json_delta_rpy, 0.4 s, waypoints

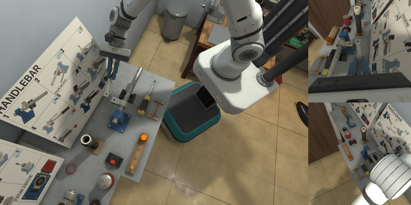R 580 -186 131, 53 58 -62, 74 -68 0, 11. Camera 685 174 745, -30 -26 -92, -85 52 13

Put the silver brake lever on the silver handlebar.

{"arm": {"position": {"x": 1.4, "y": 2.6, "z": -10.8}, "rotation": {"roll": 0.1, "pitch": -0.3, "yaw": -0.3}, "grip": 0.00}}
